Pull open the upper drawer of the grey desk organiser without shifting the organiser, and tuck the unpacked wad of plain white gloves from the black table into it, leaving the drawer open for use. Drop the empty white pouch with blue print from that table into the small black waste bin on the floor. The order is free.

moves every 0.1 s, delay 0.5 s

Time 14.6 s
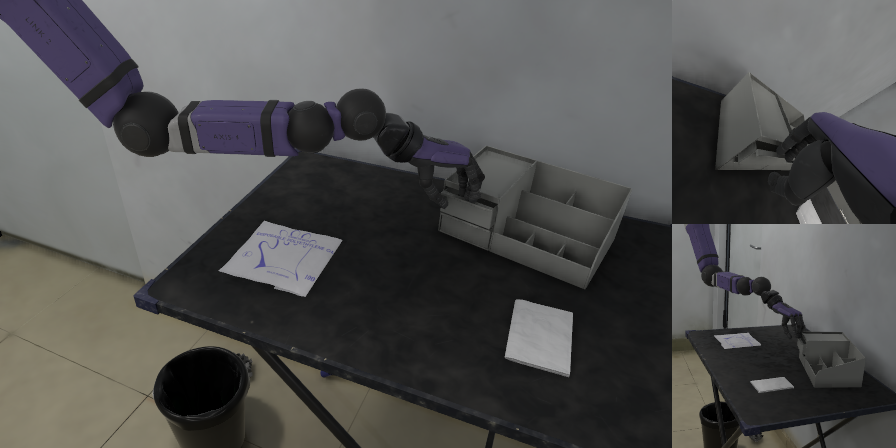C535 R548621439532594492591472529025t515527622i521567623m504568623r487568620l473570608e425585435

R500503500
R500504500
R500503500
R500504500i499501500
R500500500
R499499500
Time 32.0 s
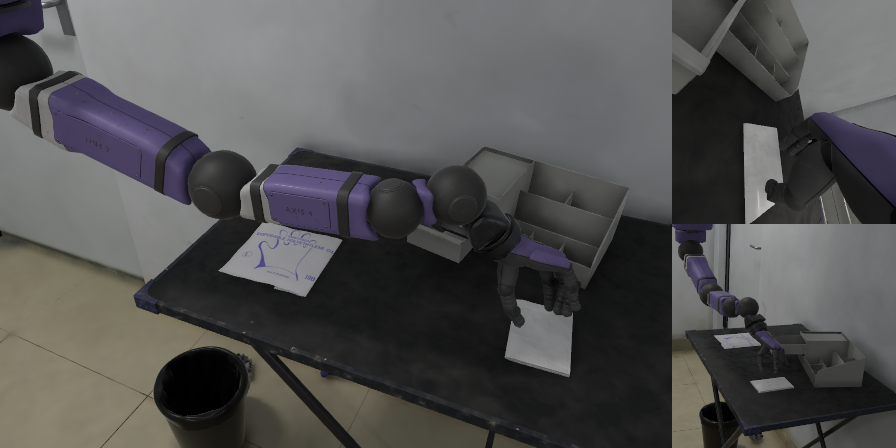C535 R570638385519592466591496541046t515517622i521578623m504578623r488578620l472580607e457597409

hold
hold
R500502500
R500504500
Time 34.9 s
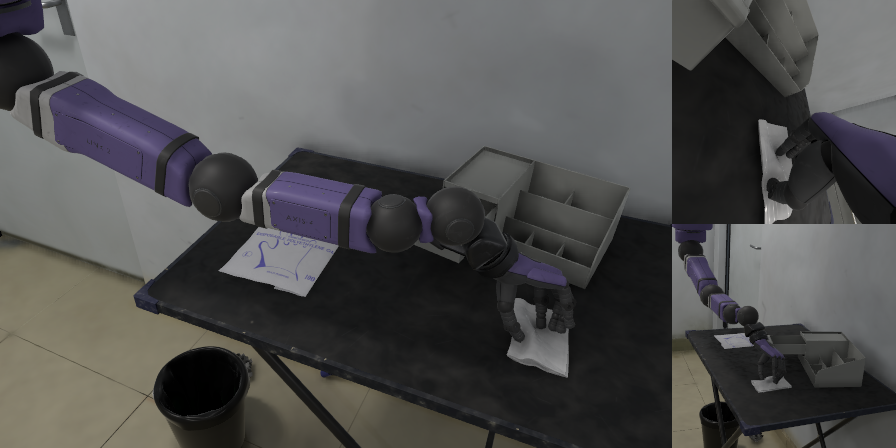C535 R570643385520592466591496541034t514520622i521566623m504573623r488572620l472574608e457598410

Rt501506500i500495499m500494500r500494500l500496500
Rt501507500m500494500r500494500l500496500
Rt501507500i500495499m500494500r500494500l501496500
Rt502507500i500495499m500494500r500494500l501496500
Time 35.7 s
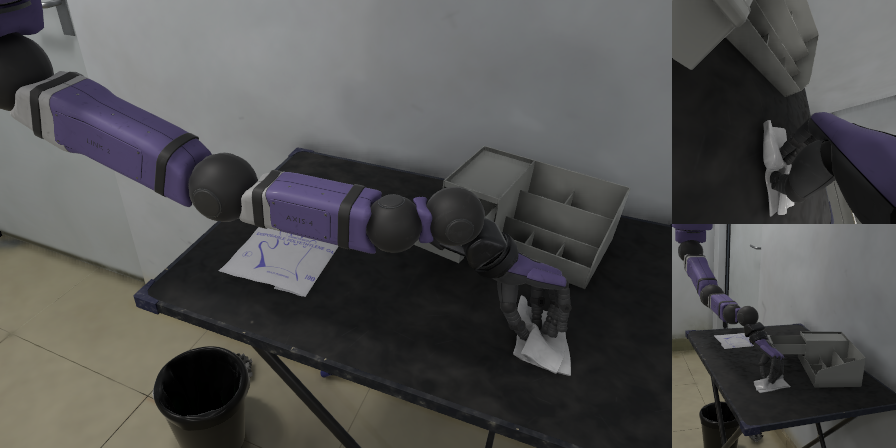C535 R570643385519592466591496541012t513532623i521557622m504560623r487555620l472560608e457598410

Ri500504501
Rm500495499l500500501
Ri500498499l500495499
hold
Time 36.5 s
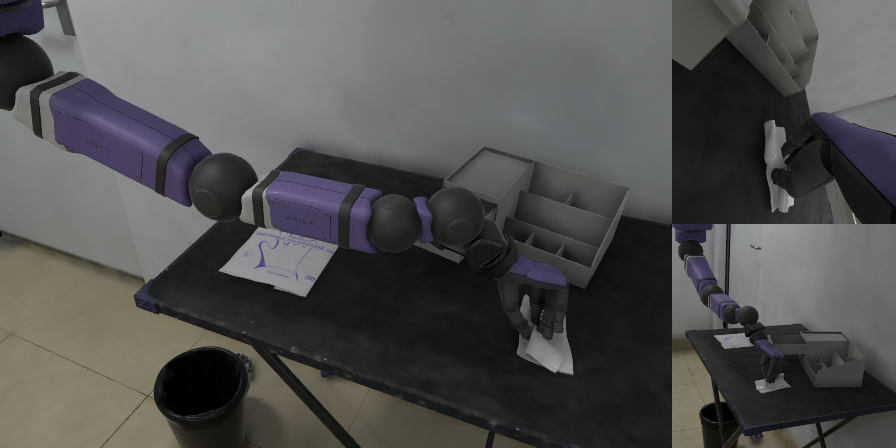C535 R570643385519592466591496541005t514534623i521557622m503551624r487548620l472554607e457598410

Rt502507498i500505501m501496498r500503500l500503501
Rt502513496i500501501m501495498
Rt503519493i500497499m501493496
Rt503519492i500495498m501492496
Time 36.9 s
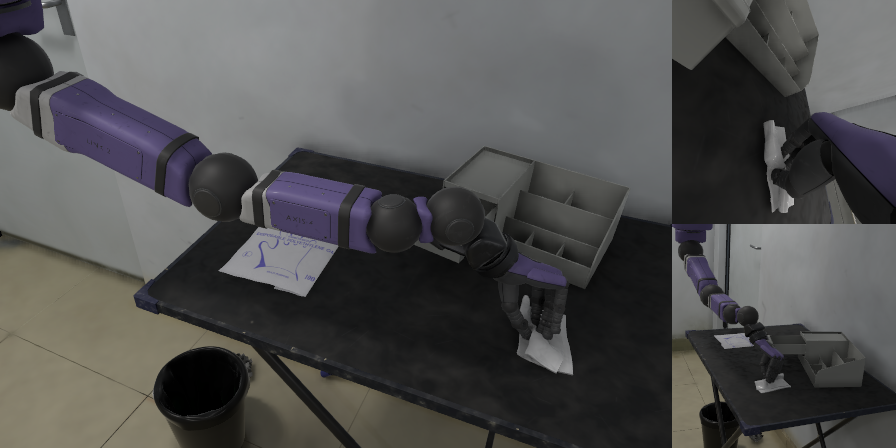C535 R570643385519592466591496541004t514534623i521557621m503550624r487548620l472550606e457598410

Ri500495499r500499500
Rl500499500
hold
Rt502516494i500495499
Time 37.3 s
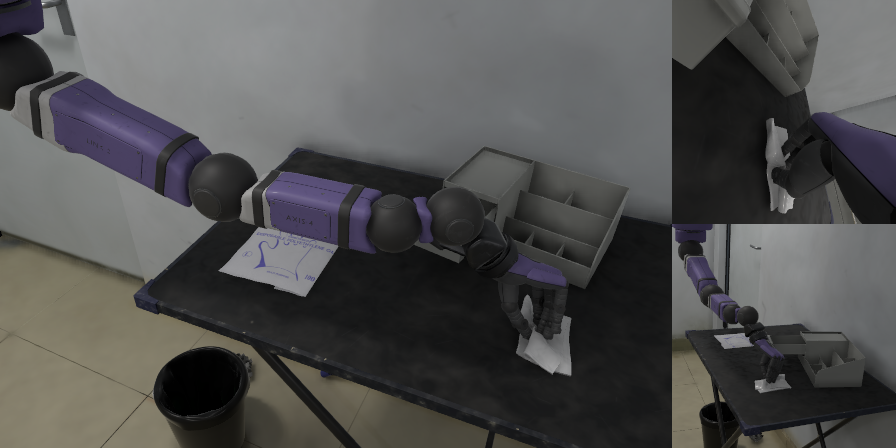C535 R570643385519592466591496541003t514537622i521560622m504551624r487550620l472552607e457598410

Rr500499500l500499500
R499501501
R499497501i500494499
R499491501t502516493r500499499l501499500
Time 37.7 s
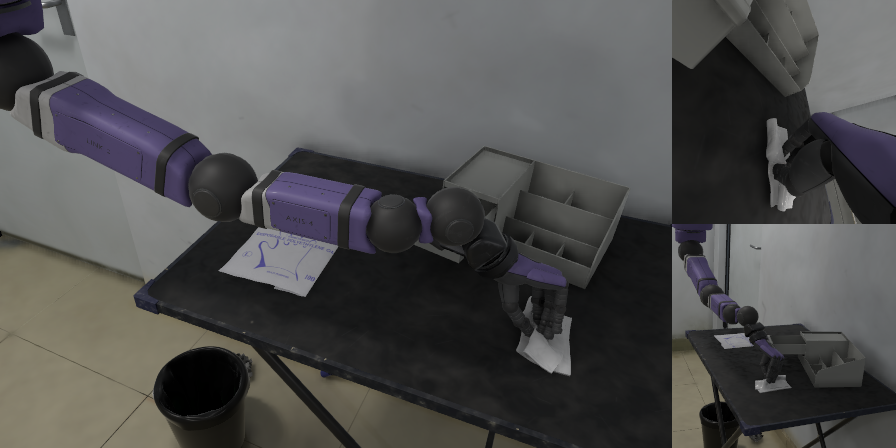C535 R570643385520592466591496541000t515540621i521559622m503551624r487550620l472552607e457598410

R500484500
R501479499t501516493
R501485499
R500493500
hold
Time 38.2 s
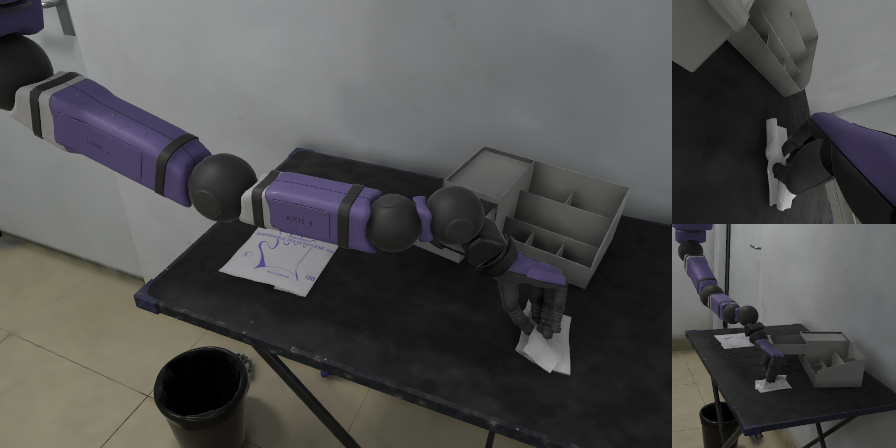C535 R570642385519592466591496541000t516541621i521558622m503551624r487549620l472551606e457598410

hold
hold
hold
hold
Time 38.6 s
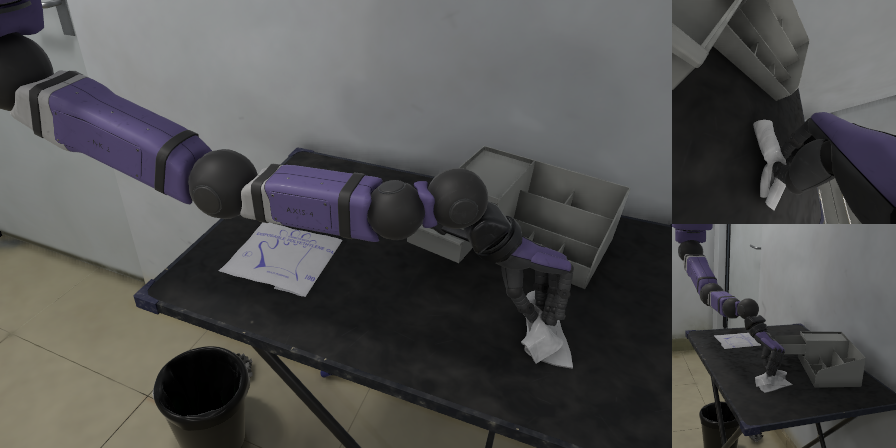C535 R570636385519592466591496541000t516542621i521558622m503551624r487548619l473550606e457597409

R500497500e500497500
R500492500e500492500
R500486500e500486500
R500482500e500482500
R500477500e500478500
R500473500e500476500
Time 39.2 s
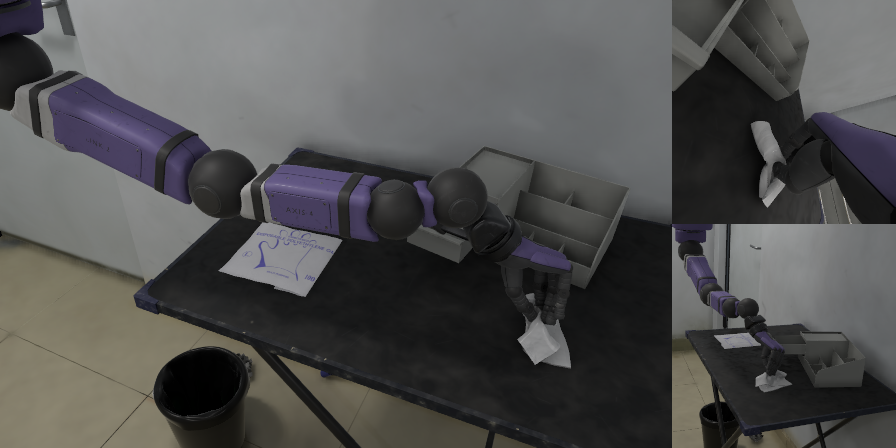C535 R570636385519592466591496541000t516542621i521558622m503551624r487548619l473550606e457596409

R500472500e500475499
R500474500e500475500
R500474500e500475500
R500477500e500476500
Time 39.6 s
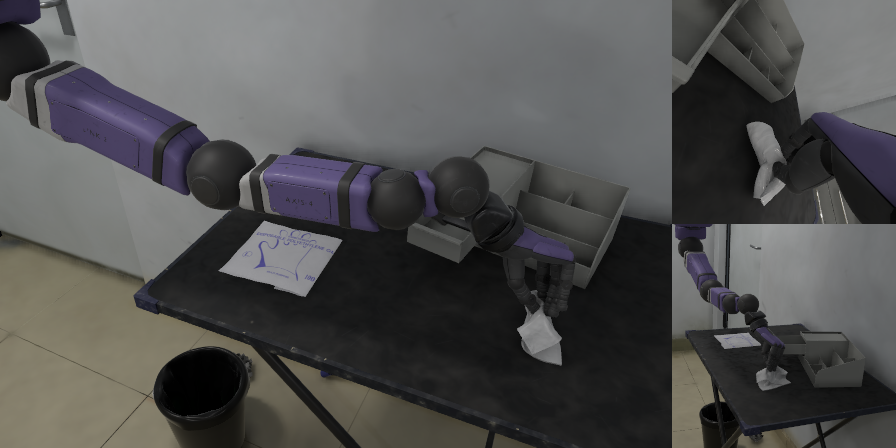C535 R570630385519592466591496541000t516542621i521558622m503551624r487548619l473550606e457590409

R500476500e500476500
R500476500e500476500
R500476500e500477500
R500477500e500477500
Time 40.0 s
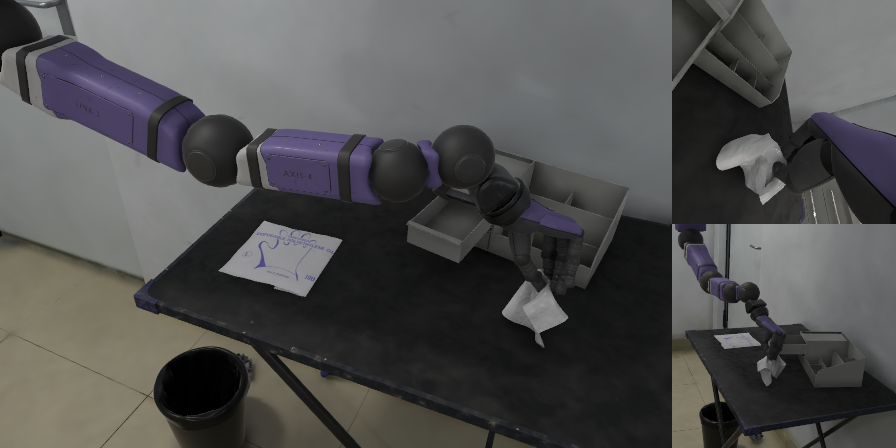C535 R570619385519592466591496541000t516542621i521558622m503551624r487548619l473550606e457580409

R500477500e500476500
R500478500e500477500
R500478500e500477500
R500476500e500476500
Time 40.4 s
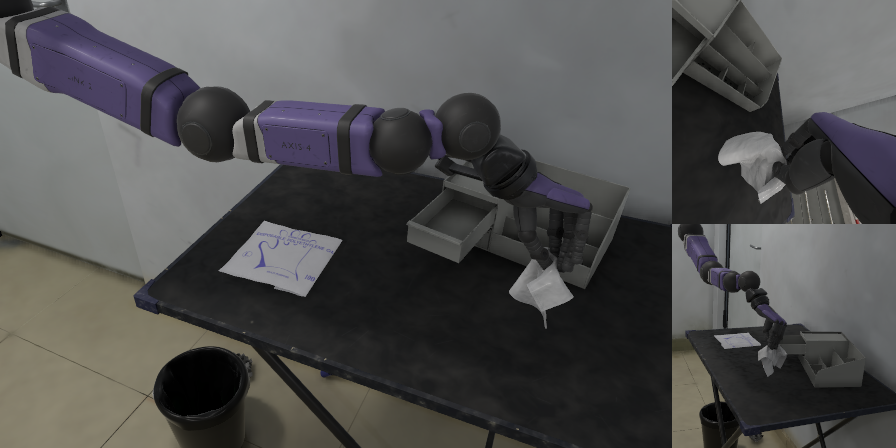C535 R570609385519592466591496541000t516542621i521558622m503551624r487548619l473550606e457570409

R500475500e500476500
R500476500e500476500
R500476500e500476500
R500478500e500477500
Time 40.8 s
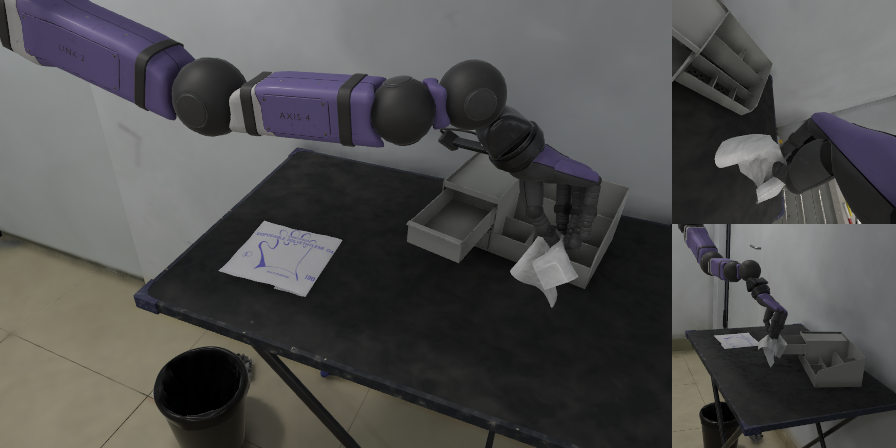C535 R570601385519592466591496541000t516542621i521558622m503551624r487548619l473550606e457563409

R500476500e500476500
R500476500e500476500
R500477500e500477500
R500481500e500478500
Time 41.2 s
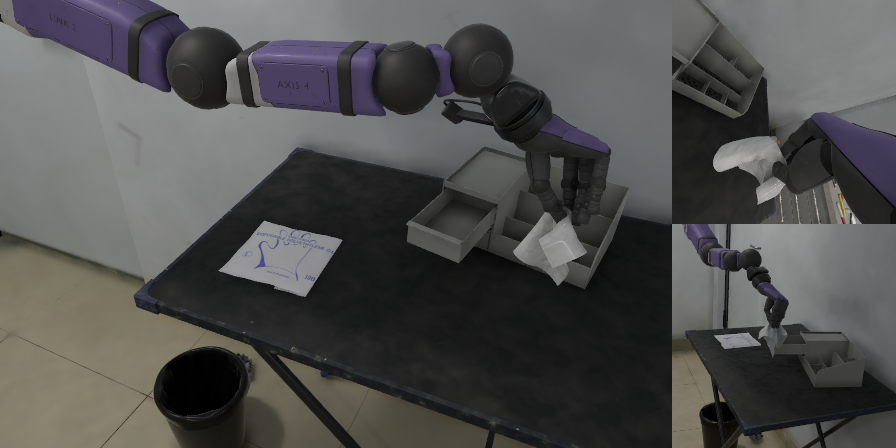C535 R570591385519592466591496541000t516542621i521558622m503551624r487548619l473550606e457551409

R500486500e500481501
R500491500e500488500
R500497500
hold
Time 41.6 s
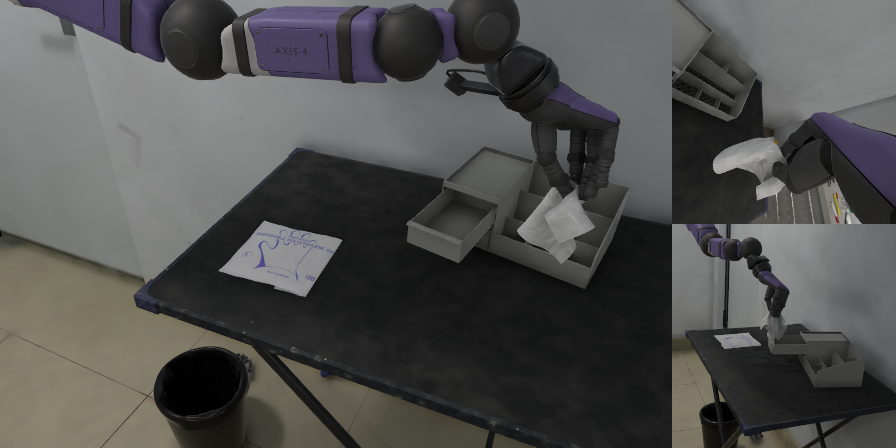C535 R570581385519592466591496541000t516542621i521558622m503551624r487548619l473550606e457542409

hold
hold
hold
hold
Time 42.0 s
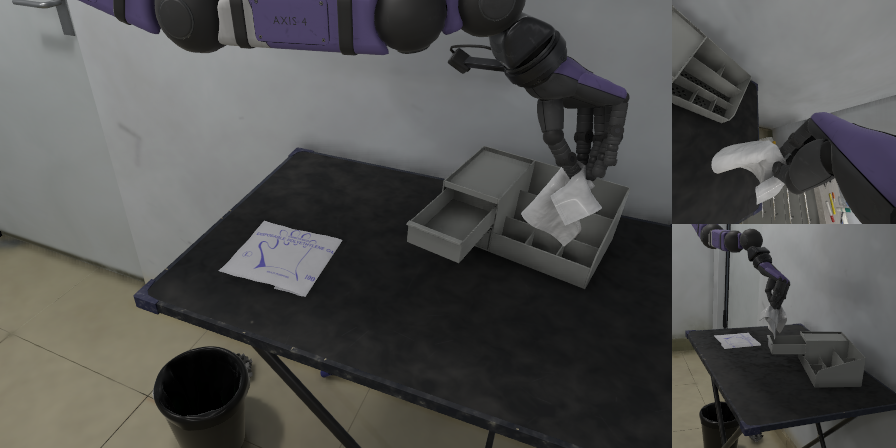C535 R570576385519592466591496541000t516542621i521558622m503551624r487548619l473550606e457537409

R495499510500504499500
R489500521500509498500
R483504533501511497500
R481504536501510497500
R481506535501507498500
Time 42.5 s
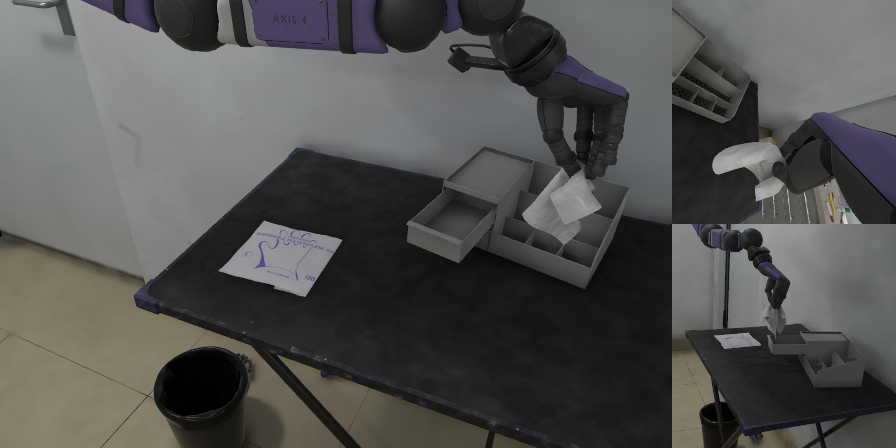C535 R570576385519592466591496541000t516542621i521558622m503551624r487548619l473550606e457537409

R482509534500505499500
R483510532500504499500
R483510533500504499500
R483511532500503499500
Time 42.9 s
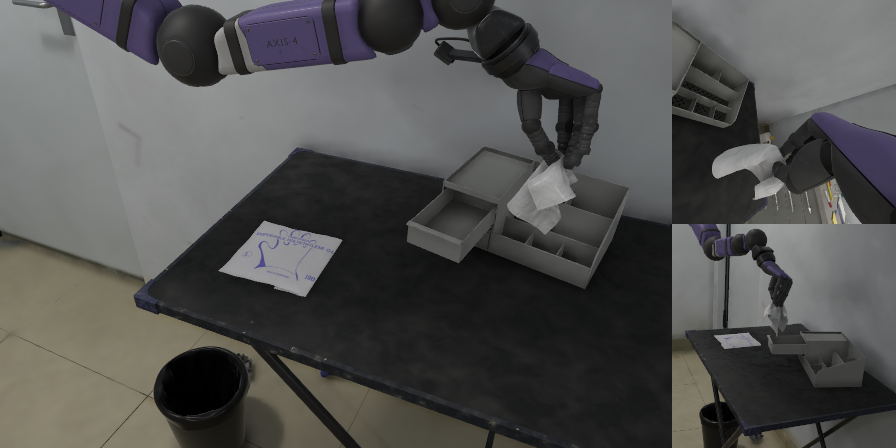C535 R564577395518592464595492529000t516542621i521558622m503551624r487548619l473550606e452555419

R484510532500503499500
R484510531500504500500
R484510531500504500500
R485510530500503500500
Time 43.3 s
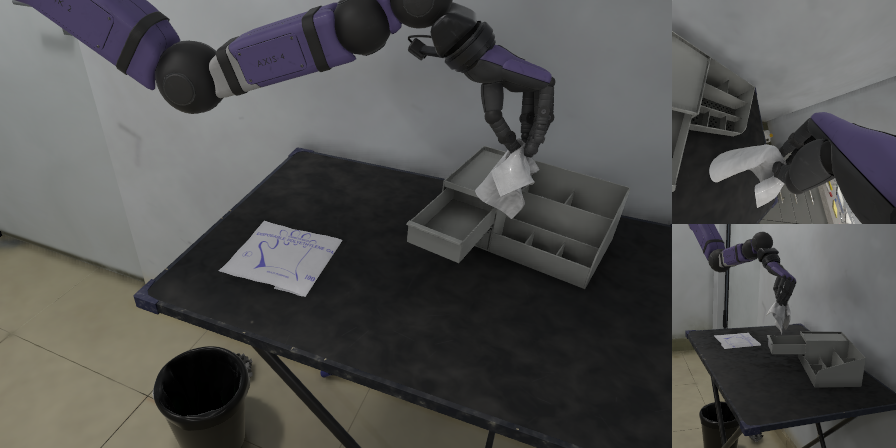C535 R557580408518592464597490523000t516542621i521558622m503551624r487548619l473550606e445567430

R486509526499503499500
R489507522
R492506517500502500500
R495503509
